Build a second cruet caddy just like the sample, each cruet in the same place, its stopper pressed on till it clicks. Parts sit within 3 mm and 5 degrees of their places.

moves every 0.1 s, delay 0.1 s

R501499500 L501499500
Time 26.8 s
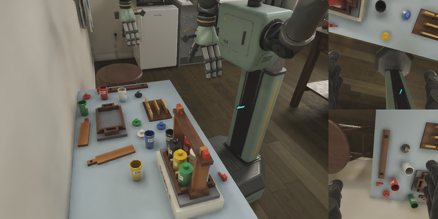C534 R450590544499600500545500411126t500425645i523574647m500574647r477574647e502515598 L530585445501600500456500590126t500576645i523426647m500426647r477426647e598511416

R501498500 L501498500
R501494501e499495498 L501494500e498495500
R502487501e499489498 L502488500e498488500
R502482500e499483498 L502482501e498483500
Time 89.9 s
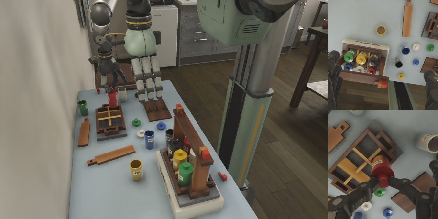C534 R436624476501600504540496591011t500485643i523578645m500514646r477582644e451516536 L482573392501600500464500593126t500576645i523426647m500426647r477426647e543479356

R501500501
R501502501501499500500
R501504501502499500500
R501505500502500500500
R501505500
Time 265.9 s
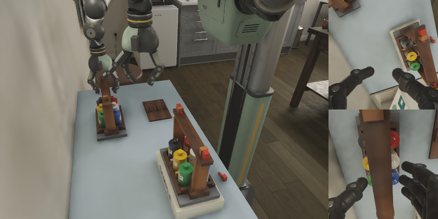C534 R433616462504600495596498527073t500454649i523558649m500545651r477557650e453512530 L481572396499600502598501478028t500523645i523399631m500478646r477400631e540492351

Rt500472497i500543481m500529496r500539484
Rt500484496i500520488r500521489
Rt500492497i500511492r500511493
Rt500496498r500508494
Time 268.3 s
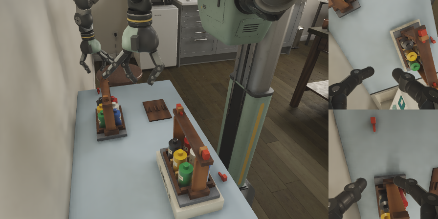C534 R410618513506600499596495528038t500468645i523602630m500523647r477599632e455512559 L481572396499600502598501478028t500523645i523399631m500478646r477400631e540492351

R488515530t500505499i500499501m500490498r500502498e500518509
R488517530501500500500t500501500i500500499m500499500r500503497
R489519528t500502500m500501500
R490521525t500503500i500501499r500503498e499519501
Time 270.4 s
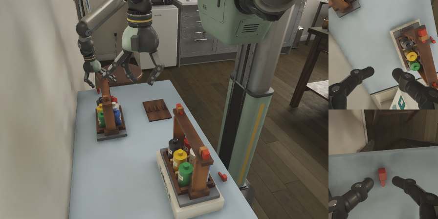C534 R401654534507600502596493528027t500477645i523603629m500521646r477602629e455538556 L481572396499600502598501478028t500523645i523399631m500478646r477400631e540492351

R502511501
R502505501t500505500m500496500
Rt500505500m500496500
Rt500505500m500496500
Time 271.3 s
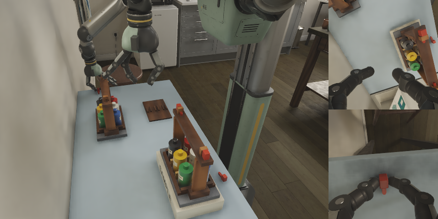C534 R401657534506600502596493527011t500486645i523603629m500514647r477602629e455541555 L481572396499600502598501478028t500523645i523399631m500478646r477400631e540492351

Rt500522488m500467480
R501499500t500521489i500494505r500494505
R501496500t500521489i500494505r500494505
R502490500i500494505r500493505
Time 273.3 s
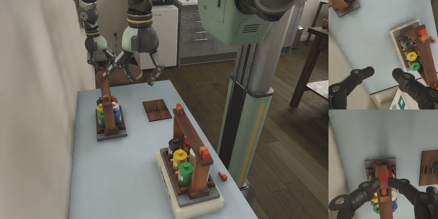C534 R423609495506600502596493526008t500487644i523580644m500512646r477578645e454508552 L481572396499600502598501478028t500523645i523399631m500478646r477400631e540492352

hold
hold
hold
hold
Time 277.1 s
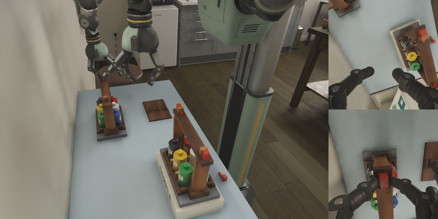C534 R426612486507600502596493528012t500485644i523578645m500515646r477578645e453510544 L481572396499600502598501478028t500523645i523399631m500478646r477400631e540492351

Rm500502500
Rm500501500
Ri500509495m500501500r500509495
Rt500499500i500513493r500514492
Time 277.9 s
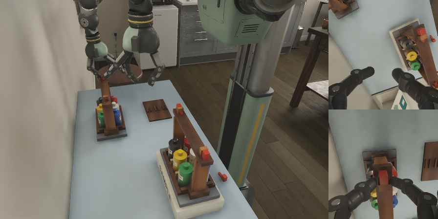C534 R426608486506600502596493527023t500479645i523595635m500520646r477595635e453509545 L484574397499600502594502465021t500521644i523399631m500482646r477400632e542491351

R508467512i500508494 L518507505499536501500t500498499m500504499e511482504
R513460522500499501500i500505496r500505496e511467523 L516506504499544501500t500500501m500498501e509490502
R517457531499499502500r500503498e516464534 L514506503499546501500i500497497m500499501e507499498
R521456538499499502500e520467543 L514507501499547501500e507503496
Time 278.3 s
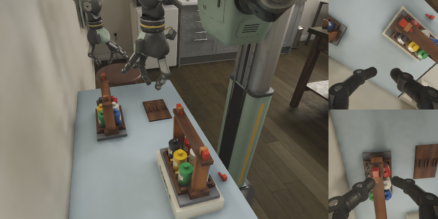C534 R430593494504600501596496528025t500478645i523602630m500520646r477602630e458496556 L490577398498600502560502420021t500521645i523399631m500482646r477401632e547486352

R523458541500498502500i500501499e524469543 L513506499499546501500e507504495
R523460542500498502500e527473543 L512506498499546501500e507504495
R523463541500499502500e530477541 L512506496498546501500e507505496
R521471536500499501500e529481534 L512506495498546501500e508506496
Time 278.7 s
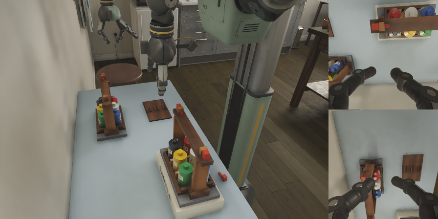C534 R440576512500600500595500531025t500478645i523602629m500520646r477603629e470485576 L495580397498600502496502400022t500521645i523399631m500481647r477401632e551488350

R516482528e522489525 L511507494498547501500e508509494
R510492517 L510507493498546501500
R504498507 L510507491498547501500
L509507489498547501500
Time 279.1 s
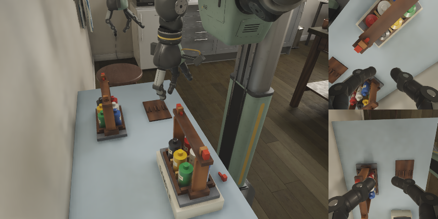C534 R444572520499600500595501531025t500478645i523603629m500520646r477603629e476482584 L500583394497600501432499426022t500521645i523399631m500481647r477401632e556493347

L509507488498546501500
L510507487498543501500e513509495
L510507486498538501500e514509495
L507505489498527501500
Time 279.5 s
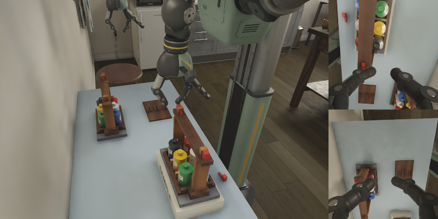C534 R444572520500600501595500531025t500478645i523603629m500520646r477603629e476482584 L503586388496600502402497481022t500521645i523399631m500481647r477401632e562498344

R501499501 L504502495499513500500
hold
hold
hold
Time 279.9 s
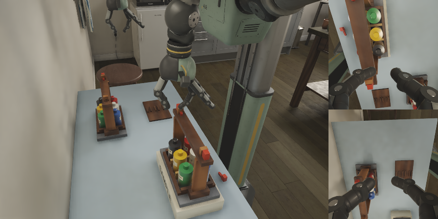C534 R444572520500600501595500531025t500478645i523603629m500520646r477603629e476482584 L504587387496600501400497493022t500521645i523399631m500481647r477401632e563499344

hold
hold
R502499501
hold
hold
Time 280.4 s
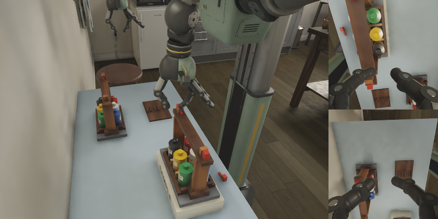C534 R445571520500600501595500531025t500478645i523603629m500520646r477603629e476482584 L504587387496600501400496492022t500521645i523399631m500481647r477401632e563499344

B499500500
B490500500
B475500500
B461501501
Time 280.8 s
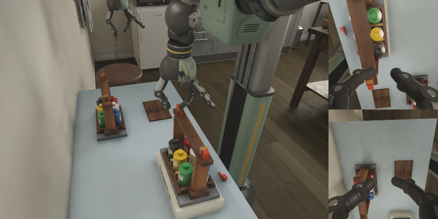C534 R447572521500600501595499531025t500478645i523602629m500520646r477602629e481482585 L506588388497600501400497492022t500521645i523399631m500481647r477401632e568499345

B454501501
B454501501
B465500500
B482500500
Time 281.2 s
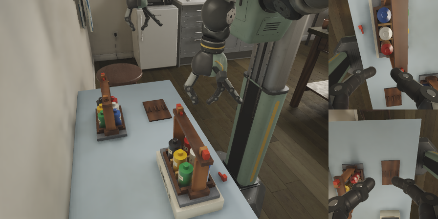C534 R470570526498600500595501531025t500478645i523603629m500520646r477602629e498482590 L529586393495600501400495492022t500521645i523399631m500481647r477401632e586499349

hold
hold
hold
hold
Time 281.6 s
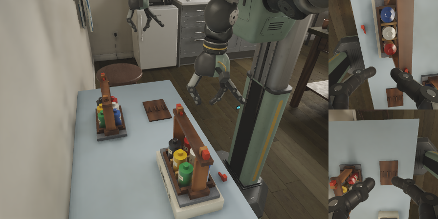C534 R466572525500600501595499531025t500478645i523603629m500520646r477602629e499482589 L525587392497600501400497492022t500521645i523399631m500481647r477401632e586499350

hold
hold
hold
hold
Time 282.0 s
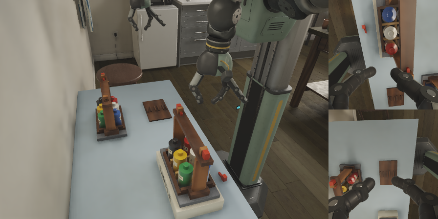C534 R469571526499600501595501531025t500478645i523603629m500520646r477602629e499482590 L528586393496600501400496492022t500521645i523399631m500481647r477401632e587499350

hold
L507512498500499500500
L517525495500497500500
L525540491500494500500
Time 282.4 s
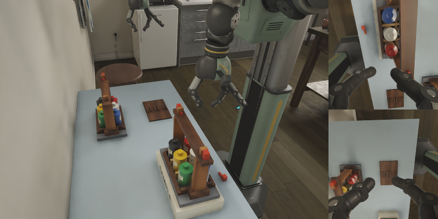C534 R467572526500600501595500531025t500478645i523603629m500520646r477602629e499482590 L530592392497600501401497490022t500521645i523399631m500481647r477401632e589503348

L529552488500492500500e521542492
L531558487499490500500e526547493
L531558486499488500500
L530559487499488500500
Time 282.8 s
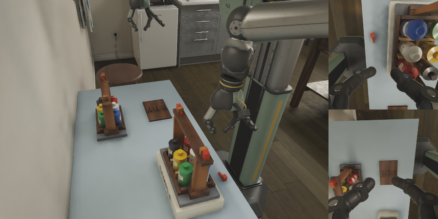C534 R468571526499600501595500531025t500478645i523603629m500520646r477602629e499482590 L542616386497600501403497475022t500521645i523399631m500481647r477401632e600521346

L526558490499490500500
L518553494498492500500
L509543497498494501500
L503530500e488507500
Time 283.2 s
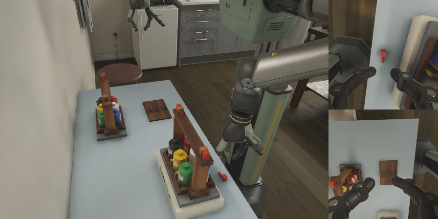C534 R468571526499600501595500531025t500478645i523603629m500520646r477602629e499482590 L550639383497600499407497463022t500521645i523399631m500481647r477401632e601526346

L501517501e493506500
L501507501e498504500
hold
L501499501
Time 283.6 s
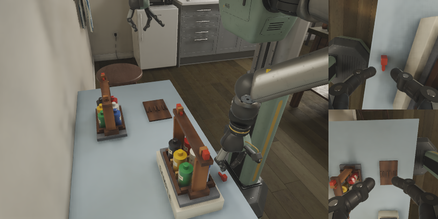C534 R468572526500600501595500531025t500478645i523603629m500520646r477602629e499482590 L550644383497600499407496463022t500521645i523399631m500481647r477401632e599528346

hold
hold
hold
L500499501
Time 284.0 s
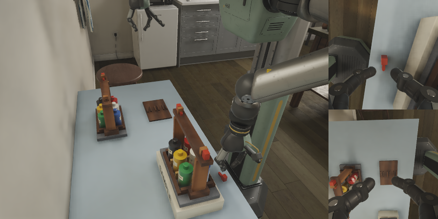C534 R468572526500600501595500531025t500478645i523603629m500520646r477602629e499482590 L550644383496600499407496463022t500521645i523399631m500481647r477401632e599528346

L499499501
hold
hold
hold
L500509501500498499500
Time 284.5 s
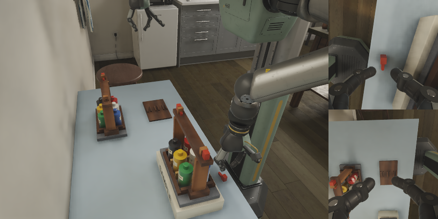C534 R468572526500600501595500531025t500478645i523603629m500520646r477602629e499482590 L549644383496600499407496463022t500521645i523399631m500481647r477401632e599528346

L500520501500497499500e484509501
L500524501e485513502
L501523501500499500500e488513502
L500517501e491511502
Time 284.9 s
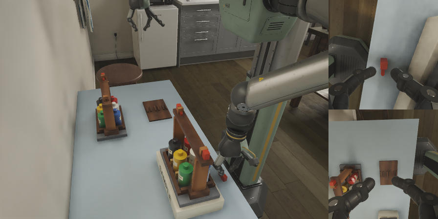C534 R468572526500600501595500531025t500478645i523603629m500520646r477602629e499482590 L549652384498600499408497460022t500521645i523399631m500481647r477401632e593532346

L501511501e495508502
L501505501e497504501
hold
hold
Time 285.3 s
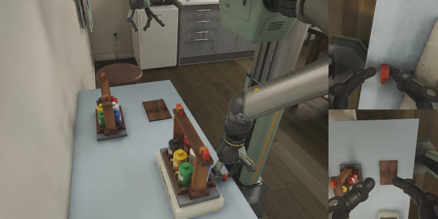C534 R468572526500600501595500531025t500478645i523603629m500520646r477602629e499482590 L549657384497600499409497460022t500521645i523399631m500481647r477401632e592534346

Lt500497500i500498498m500502500
Lt500494500m500505500
Lm500505500
Lt500494500m500505500
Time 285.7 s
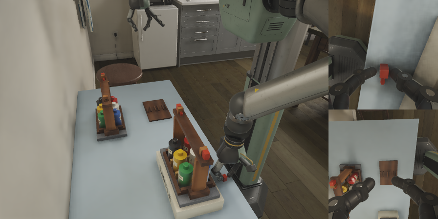C534 R468572526500600501595500531025t500478645i523603629m500520646r477602629e499482590 L548657384497600499409497460016t500518645i523400632m500484647r477401632e592534346

Lt500494500m500505500
Lt500498499m500502499
Lt500491496i500499499m500514494r500498498
Lt500483491i500502501m500526486r500501501
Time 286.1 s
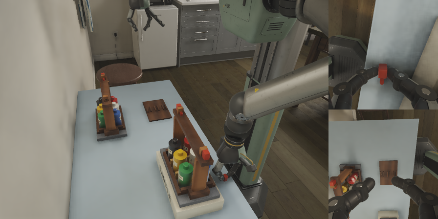C534 R468572526500600501595500531025t500478645i523603629m500520646r477602629e499482590 L548657384497600499409497460010t500514645i523400632m500486647r477401632e592534346

Lt500478488i500505504m500534480r500504503
Li500506504r500506505
Li500504503r500506505
Li500502502r500507505
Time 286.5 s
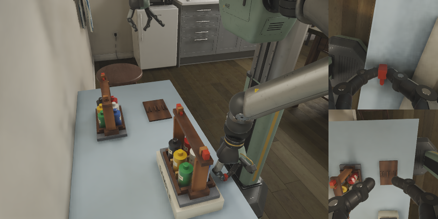C534 R468572526500600501595500531025t500478645i523603629m500520646r477602629e499482590 L548657384497600499409497460007t500512644i523409639m500487646r477406636e592534346

Lt500480490r500504503
hold
Li500501500
L502499501i500502501r500500499
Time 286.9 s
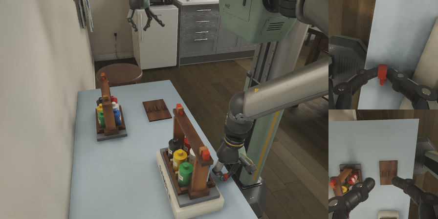C534 R468572526500600501595500531025t500478645i523603629m500520646r477602629e499482590 L548657384497600499409497460007t500512644i523411640m500487646r477411640e592534346

Li500504502
Li500505503r500501500
L501500500i500505503r500506503
hold
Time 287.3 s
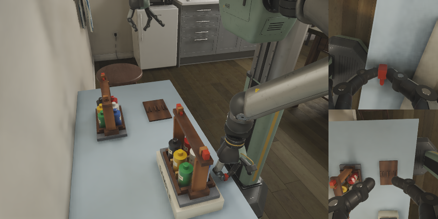C534 R468572526500600501595500531025t500478645i523603629m500520646r477602629e499482590 L549657384497600499409497460007t500512644i523416642m500487646r477413641e592534346

Li500503501r500507504
L500491501r500506503
L500477501
L498468508i500503501
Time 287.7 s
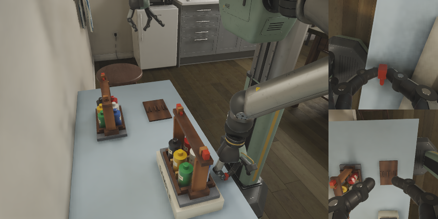C534 R468572526500600501595500531025t500478645i523603629m500520646r477602629e499482590 L549653384497600499409497460007t500512644i523419644m500487646r477421645e595533346

L493468522
L487471537
L481474551500501500500
L478477559500502500500
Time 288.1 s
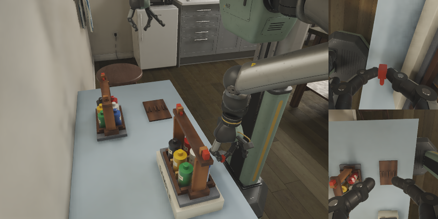C534 R468571526499600501595500531025t500478645i523603629m500520646r477602629e499482590 L544640398497600499408497460007t500512644i523421644m500487646r477422645e584532347

L478480562
L478482562500501500500
L477482563500502500500e417498539
L475482559e421484549
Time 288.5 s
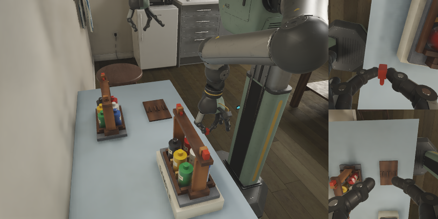C534 R467572526500600501595500531025t500478645i523603629m500520646r477602629e499482590 L534632424497600499407497463007t500512644i523421645m500487646r477422645e549533359

L471481557501501500500e431472553
L464480552501502500500e444469552
L457479544e461476546
L451478533500502500500e475481533
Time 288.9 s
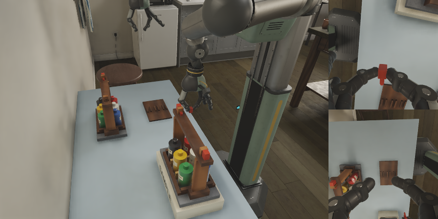C534 R468572526500600501595500531025t500478645i523603629m500520646r477602629e499482590 L515623447498600498406497466007t500512644i523421645m500487646r477422645e524522381

L446477521501502500500e485478524
L442478507501502501500e491471519
L441480495501502501500e496476512
L440480485501502501500
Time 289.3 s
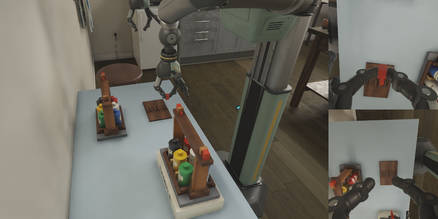C534 R468572526500600501595500531025t500478645i523603629m500520646r477602629e499482590 L493615450497600499405497468007t500512644i523421645m500487646r477422645e520511390

L443482478500502500500
L443483474500502500500
L444485473500502501500
L444487472
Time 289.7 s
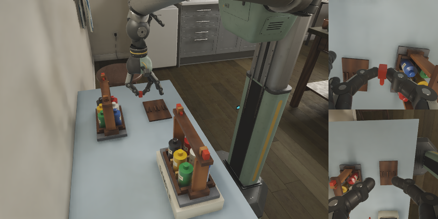C534 R468572526500600501595500531025t500478645i523603629m500520646r477602629e499482590 L467608440498600499404498471007t500512644i523421645m500487646r477422645e518508393

L443489472500501501500e488498527
L450494476500502501500
L461501481
L477509488
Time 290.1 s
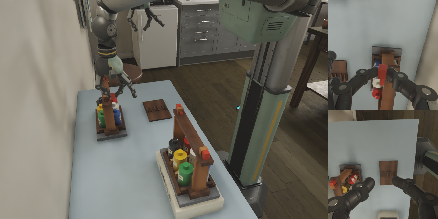C534 R467572526500600501595500531025t500478645i523603629m500520646r477602629e499482590 L446606430498600500404498473007t500512644i523421645m500487646r477422645e513509404

L492512495
L501510498
hold
Li500501501m500534479
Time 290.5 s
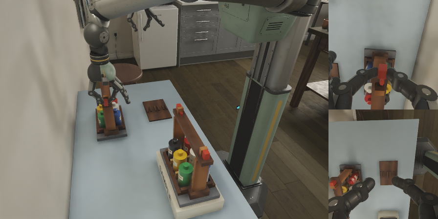C534 R468572526500600501595500531025t500478645i523603629m500520646r477602629e500482590 L443610429497600500404497473007t500512644i523421645m500487646r477422645e512512406

hold
hold
L501501500500500499500
L501502501500500497500
L501503503500500495500
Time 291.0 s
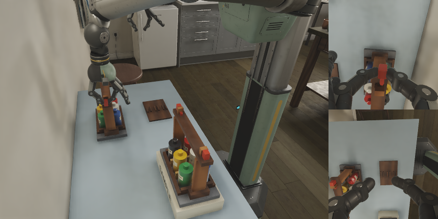C534 R468572526500600501595500531025t500478645i523603629m500520646r477602629e499482590 L443611429498600500404498473007t500512644i523422645m500487646r477422645e511513408

L501504504500500494500
L501505504500501494500
L501503504500501495500
L501500505
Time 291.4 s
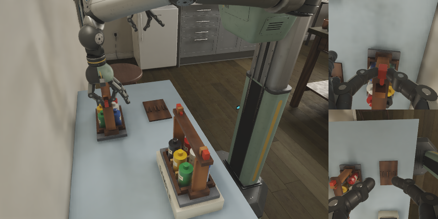C534 R467572526500600501595500531025t500478645i523603629m500520646r477602629e499482590 L442613431508600500404508474007t500512644i523422645m500487646r477422645e508517419

L501500505
L501500504
L501500505
L501500505
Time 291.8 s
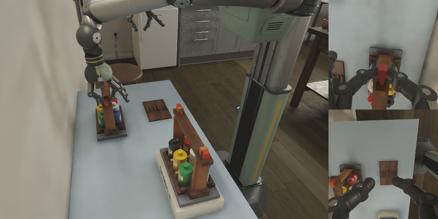C534 R468572526500600501595500531025t500478645i523603629m500520646r477602629e499482590 L442613433508600500404508474007t500512644i523422645m500487646r477422645e508518423

L501500506
L501500505
L501500505
L501500504
